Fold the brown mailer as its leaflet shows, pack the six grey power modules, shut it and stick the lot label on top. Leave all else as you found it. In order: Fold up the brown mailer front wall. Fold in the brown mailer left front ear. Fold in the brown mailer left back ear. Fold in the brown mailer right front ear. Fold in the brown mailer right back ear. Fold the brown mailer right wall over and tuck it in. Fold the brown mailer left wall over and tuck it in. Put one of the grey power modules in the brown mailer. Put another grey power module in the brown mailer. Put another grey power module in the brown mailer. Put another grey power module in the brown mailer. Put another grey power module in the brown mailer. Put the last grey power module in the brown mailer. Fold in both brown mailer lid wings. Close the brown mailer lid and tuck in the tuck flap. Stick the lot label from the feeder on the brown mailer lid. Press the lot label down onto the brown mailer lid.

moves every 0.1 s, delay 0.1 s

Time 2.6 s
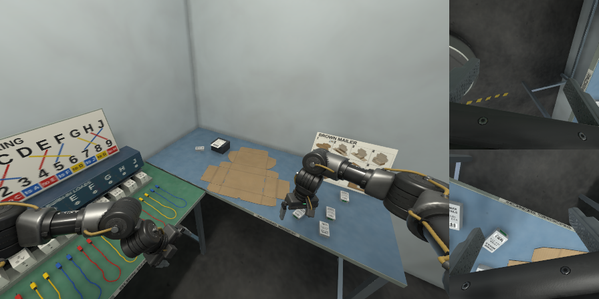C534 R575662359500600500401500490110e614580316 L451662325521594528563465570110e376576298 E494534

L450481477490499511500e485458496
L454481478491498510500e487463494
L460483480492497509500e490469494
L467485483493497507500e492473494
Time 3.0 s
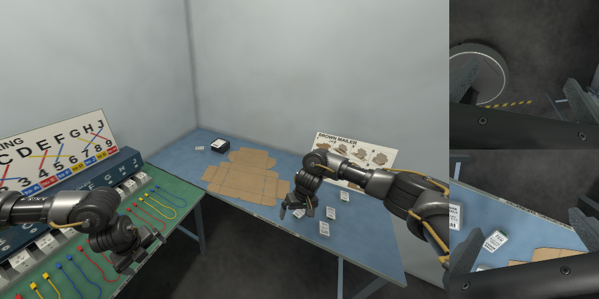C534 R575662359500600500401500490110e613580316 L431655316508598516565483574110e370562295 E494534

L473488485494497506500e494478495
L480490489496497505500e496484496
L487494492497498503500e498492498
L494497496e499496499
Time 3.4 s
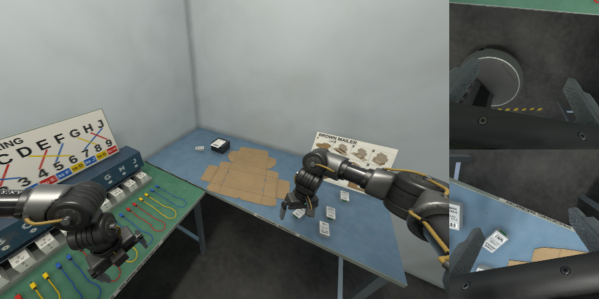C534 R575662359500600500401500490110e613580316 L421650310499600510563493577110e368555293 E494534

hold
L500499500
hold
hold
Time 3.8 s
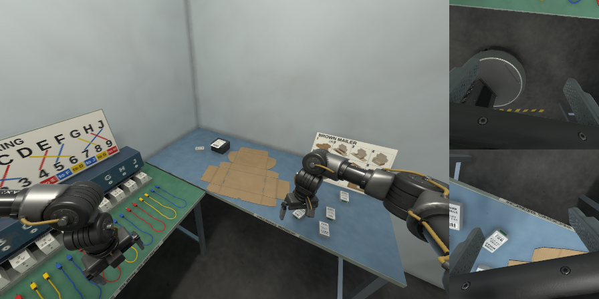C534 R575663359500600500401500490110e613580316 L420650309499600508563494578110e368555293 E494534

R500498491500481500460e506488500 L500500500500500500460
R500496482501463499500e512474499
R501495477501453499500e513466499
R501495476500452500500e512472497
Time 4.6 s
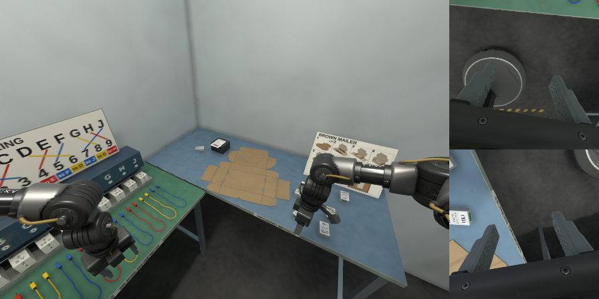C534 R575659345500600502455502411070e622566313 L420649310499600508563494578070e367554293 E494534

R501494472500452499500
R501494470501452499500
R502494465501452498500e512493490
R502493461501452498500e513493489
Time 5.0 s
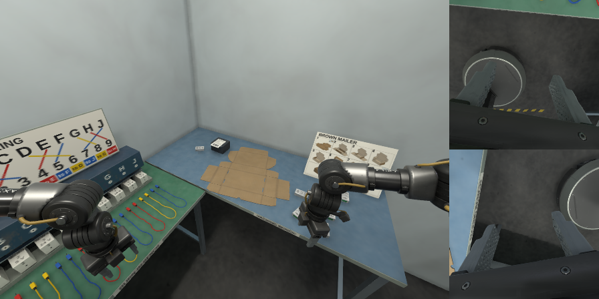C534 R576657334501600503521503402070e627564309 L420649310499600508563494578070e368554293 E494534

R502492458501452498500e510488491
R502492458500455498500e510489492
R501494472500471499500e504492495
hold
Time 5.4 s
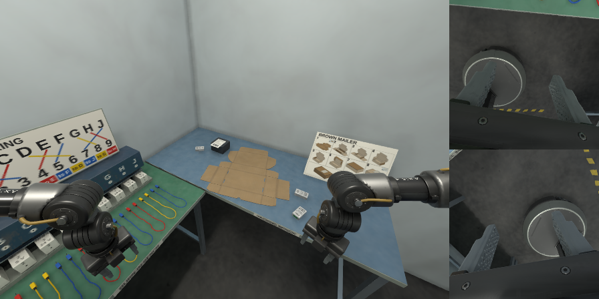C534 R576654317501600505575503434070e631561306 L420649310499600508563494578070e367554293 E494534

R500500499
hold
hold
R500502500 L500502499
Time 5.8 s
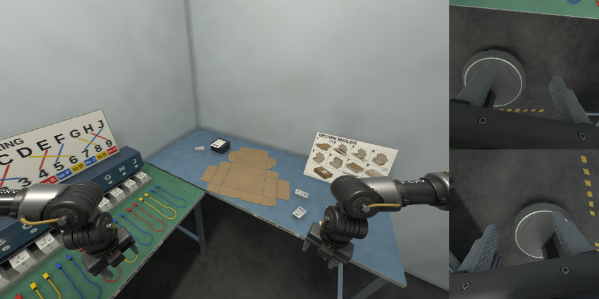C534 R576654316501600505578503437070e631561306 L420650310499600508563494578070e368555292 E494534

R500509499e499508501 L500509499e501508501
R500517499e499517501 L500517500e501516501
R500520500e500521500 L500520500e501521501
R500516502e500517500 L500515501e500517501
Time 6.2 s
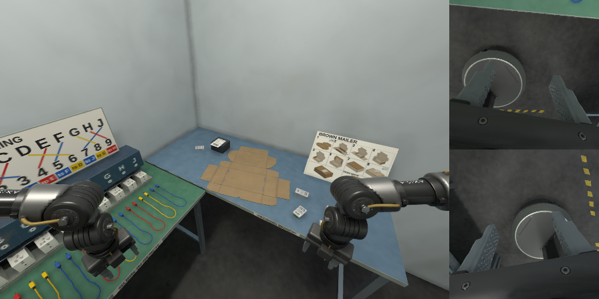C534 R577654316501600505578503437070e631561306 L420650310499600508563494578070e368555293 E494534

R500509501e500509500 L500508500
R500503499
L500500499
hold
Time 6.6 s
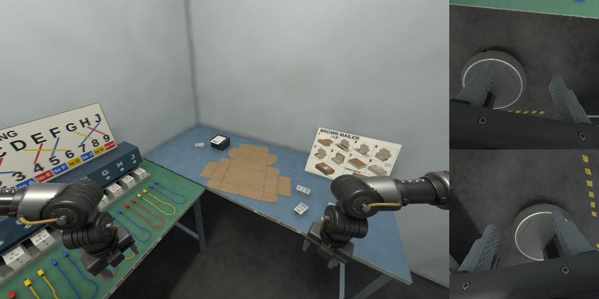C534 R576654316501600505578503437070e631560306 L420649309499600508563494578070e368554293 E494534

hold
hold
B500500496
B500500484
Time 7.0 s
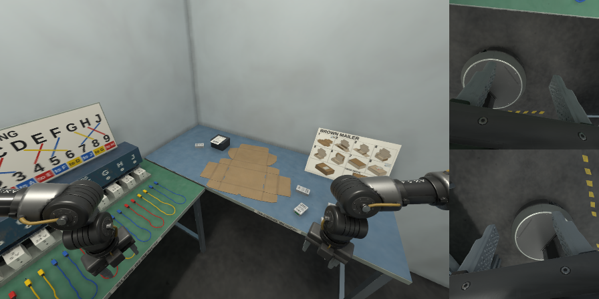C534 R576654316501600505578503437070e631560305 L420649309499600508563494578070e368554293 E494534

B500500470
R502500499 B500500466
L502499501 B500500475
R501500500 B502500490
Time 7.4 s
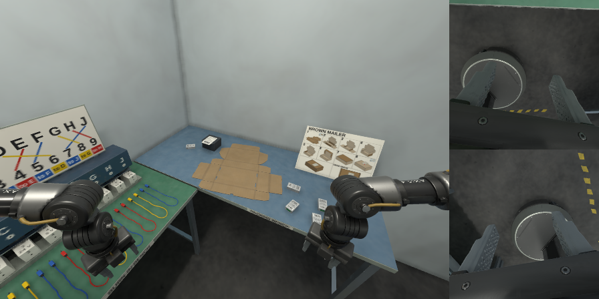C534 R577654316501600505578503437070e631560305 L420649310499600508563494578070e368554294 E494534

B508500497
R496499501 B517500495
L498502501500500500500 B526500491
B536500487
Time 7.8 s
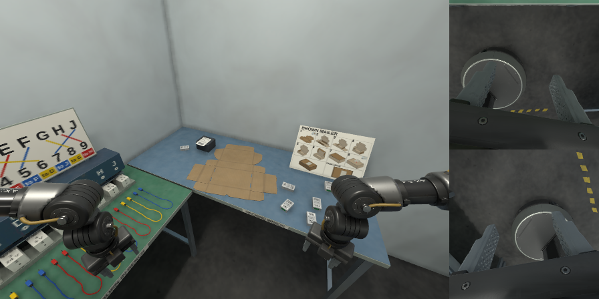C534 R577654317501600506578503437070e632561309 L421649310499600509563494578070e369555297 E494534

L502501503 B544499484
B552499480
B557499479
R500500500 B563499478
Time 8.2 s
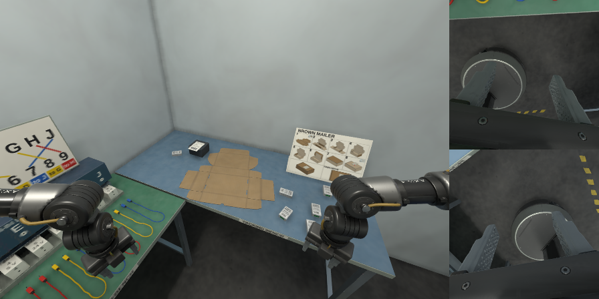C534 R576654316500600505578503437070e631560308 L420649310499600509563494578070e368555297 E494534

R500500500 B567498475
L501500502 B571498474
B573498474
B573498475
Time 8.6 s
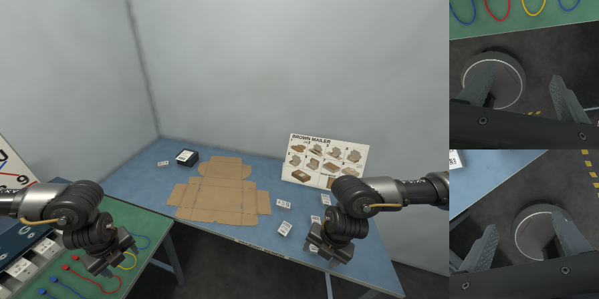C534 R577654316501600505578503437070e632560308 L420649310499600509563494578070e368554298 E494534

L500500499 B574498473
B571498475
B568498476
B565499477
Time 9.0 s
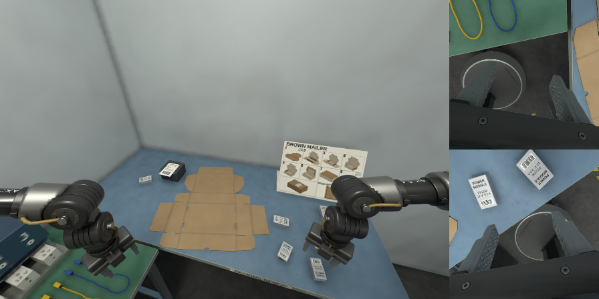C534 R577654316501600505578503437070e632560308 L421650310499600508563494578070e369554297 E494534

B560499479
B552499481
B545499482
R500499498 B537499487
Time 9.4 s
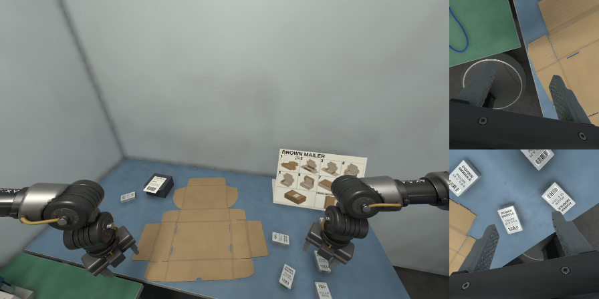C535 R577654316501600505578503437070e631560305 L420650309499600508563494578070e368554292 E494534

B529500490
B520500494
B510500496
L499499497
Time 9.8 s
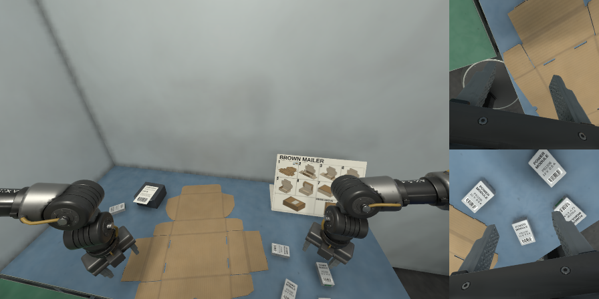C535 R577654316501600505578503437070e631560305 L420650309499600508563494578070e368554293 E494534

hold
hold
hold
hold
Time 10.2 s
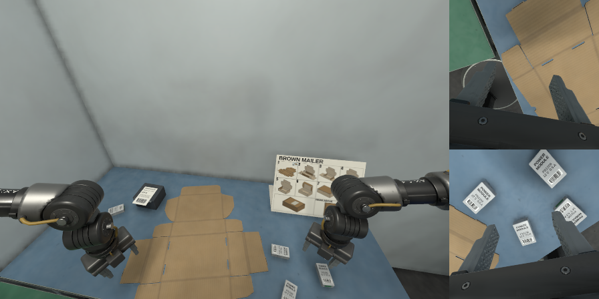C534 R577654316501600505578503437070e631560306 L420649310499600509563494578070e368555294 E494534

hold
hold
hold
E501503
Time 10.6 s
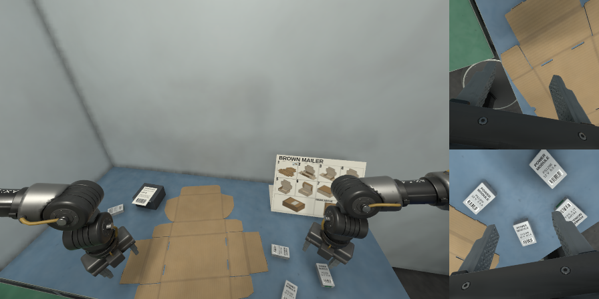C534 R577654316501600505578503437070e631560306 L420650309499600509563494578070e368555293 E494534

E507520
E515545
E522566
E523569
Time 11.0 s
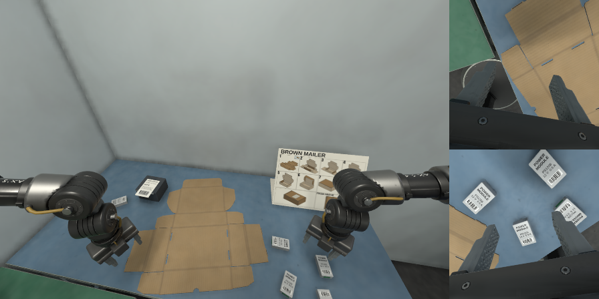C538 R579653315501600505576503435070e633559303 L422648312499600509565494576070e369553296 E495538

E517549
hold
hold
hold
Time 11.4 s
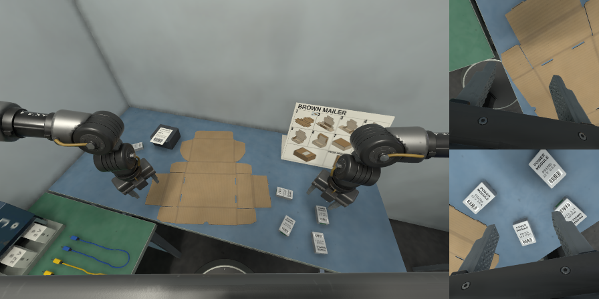C552 R585648311501600505571503429070e638554295 L429643321500600509571494571070e375548309 E500552

hold
hold
hold
R478507510499506503510 L521516501498479499495
R456513520497513506500 L543533502496458498500
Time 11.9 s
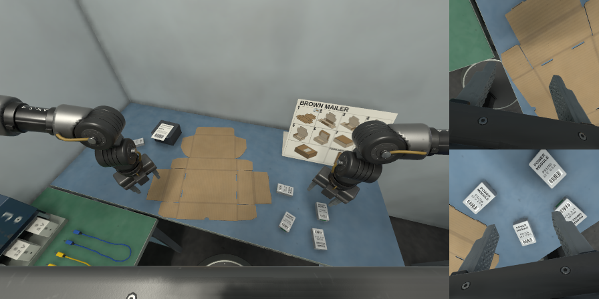C552 R586648311501600505571503429070e638554295 L429643321500600509571494570070e375548310 E500552

R444518527496516508500 L557543504494447497500
R444518528496516509500 L554540505494450498505
R444517526496516509500e463516528 L535525502496467498500
R444515524497516508500 L514509498
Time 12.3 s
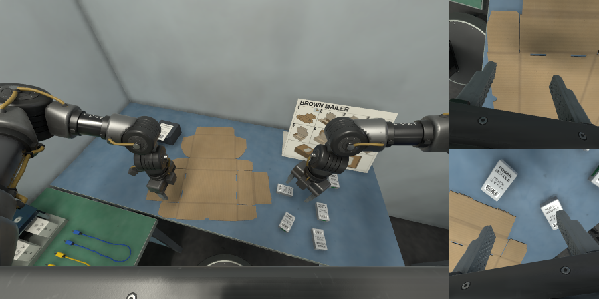C552 R563655321491600500553505415080e622561309 L450659321499600500509500600070e398563321 E500552

R443514524497516508500
R442515524497516509500
R444516527497517509500 L499500501500500500500
R445517528496517509500
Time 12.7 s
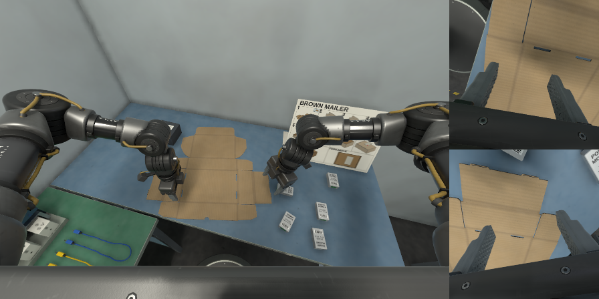C552 R544660330481598499534505406080e611568317 L452660322500600500504500600065e398564323 E500552

R446516527496516508500e461521512
R444516526497516508500e460521510
R444515526498516508500e460521507
R447515525497515508500e461521504
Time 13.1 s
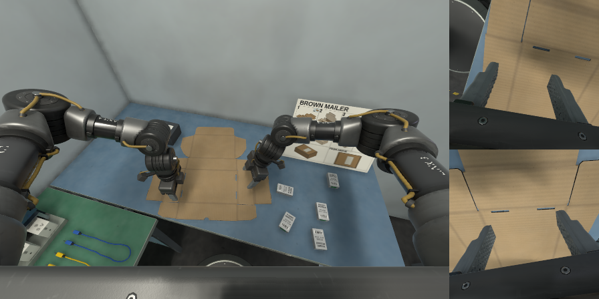C552 R518668342468595499509502400080e590579322 L452660322500600500503500600065e398563322 E500552

R467509517498510505500
R487504507 L501500500
hold
hold
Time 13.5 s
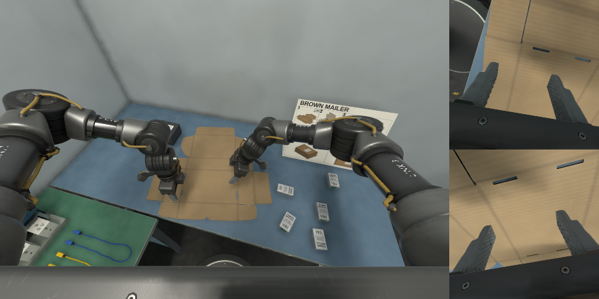C552 R506671348463593500497499400080e584582323 L452660322500600500503500600065e398564322 E500552

hold
hold
hold
hold
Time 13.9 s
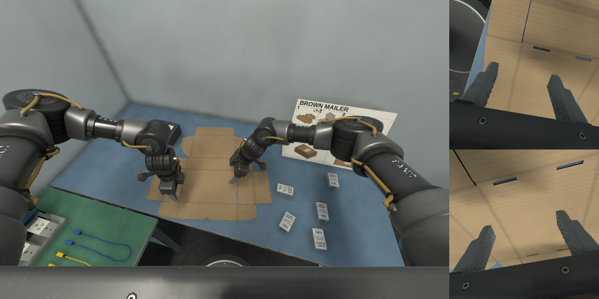C552 R507671348463593501497500400080e584582323 L452660322500600500503500600065e398564322 E500552

L500500500
hold
hold
hold
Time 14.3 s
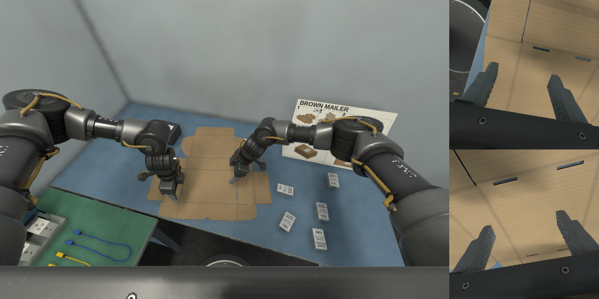C552 R506671348463593501497500400080e583582323 L452660322500600500503500600065e398564322 E500552

R497512501
R493525501
R491532501
R491530502
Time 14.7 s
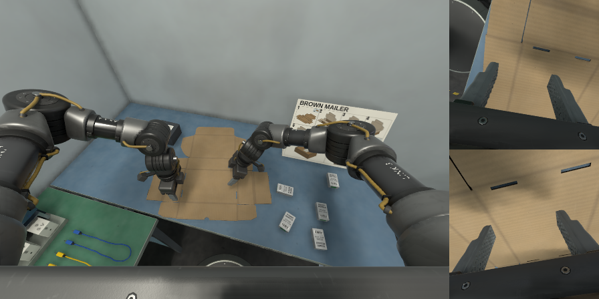C552 R504679348463593501497499400080e579587322 L452660322500600500503500600065e398564322 E500552

R494523501
R497516500
R501511500
R501509500
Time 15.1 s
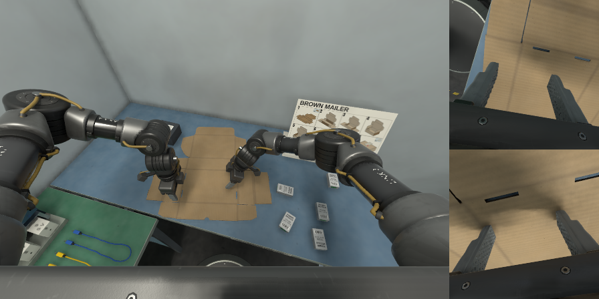C552 R503686349463593501497500400080e575592321 L452660322500600500503500600065e398564322 E500552

R501509499500500500500
hold
hold
hold
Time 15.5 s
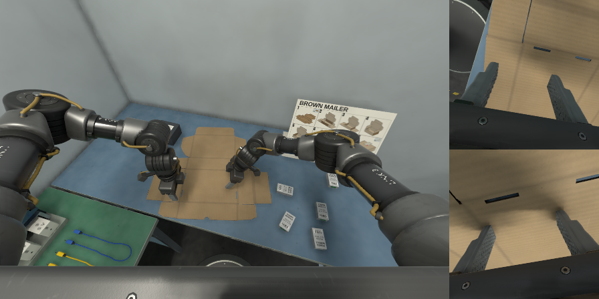C552 R503686349462593501497500400080e576592321 L452660322500600500503500600065e398564323 E500552

hold
R501511499 L516506489499500500460e517505506
R501512499 L532512477498500500460e534511511
L543517470497500500460
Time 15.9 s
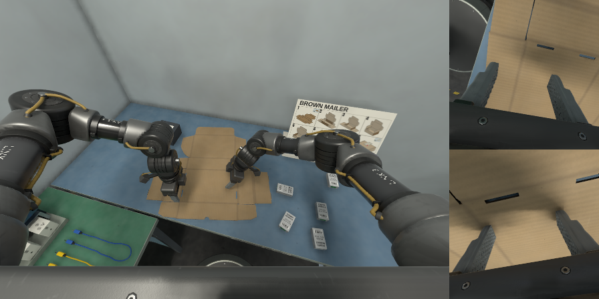C552 R503686349462593501497500400080e576592321 L456661320500600499503501600065e400564324 E500552

L544516472497500500460
L543516471497500500460
L541516471498500500469
L540518472498500500500
